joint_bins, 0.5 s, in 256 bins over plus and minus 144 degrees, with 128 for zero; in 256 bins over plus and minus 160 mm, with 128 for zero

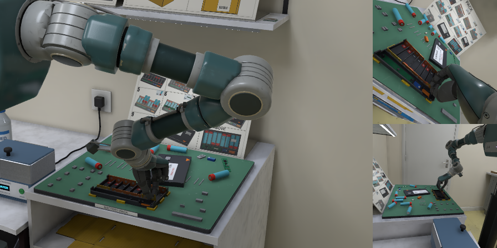R joints 58 68 -122 135 -13 -70 98, 316 -212 41, 7 -15 -99, 99 9 5, 0, tips 15 43 123, 23 54 124, 6 54 124, -10 43 56, -22 42 51. Torso joints 835. Base. Camera -780 -726 677, 88 34 -34, 37 -93 4

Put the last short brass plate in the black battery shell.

127 132 129 126 125 138 134 0 128 128 128 128 128 128 128 128 128 128 128 128 128 128 128 128 128 128 128
